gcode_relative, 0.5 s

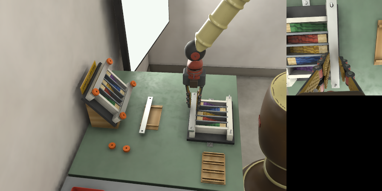R 503 46 75, 0 0 -100, 100 1 0, 23. Base. Camera 451 1081 1022, 20 -73 -65, -98 -19 -8

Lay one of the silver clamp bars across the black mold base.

G91 G1 X-0.8 Y-0.5 Z-5.0 A0.0 B0.0 C0.0 S38.4
